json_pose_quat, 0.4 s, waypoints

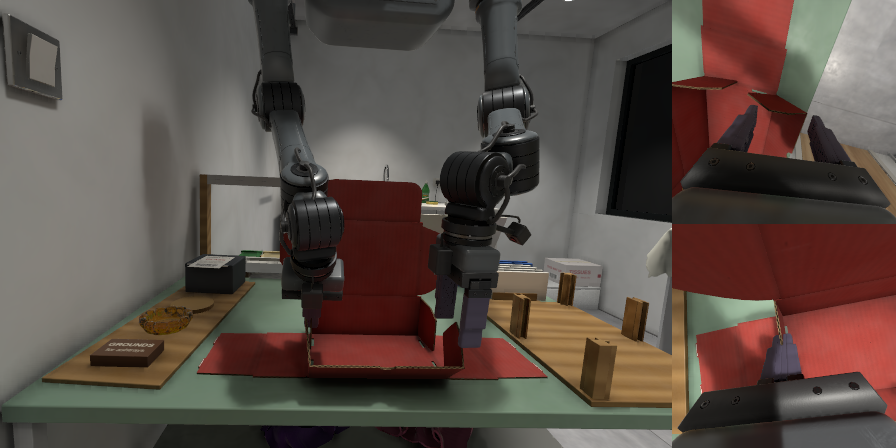R 242 -125 859, -50 1 -86, 2 100 0, 2. L 363 83 902, -8 0 -100, 100 5 -8, 72. Base. Camera 833 -132 1100, -99 7 -12, 7 100 4
{"right": {"position": [0.242, -0.125, 0.859], "rotation": [0.261, -0.011, -0.965, -0.001], "gripper": 0.002}, "left": {"position": [0.363, 0.083, 0.902], "rotation": [0.031, -0.690, -0.722, 0.026], "gripper": 0.072}, "base": [0.000, 0.000, 0.000]}

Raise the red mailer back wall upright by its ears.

{"right": {"position": [0.240, -0.124, 0.854], "rotation": [0.251, -0.012, -0.968, -0.002], "gripper": 0.000}, "left": {"position": [0.332, 0.084, 0.896], "rotation": [0.028, -0.701, -0.712, 0.027]}}
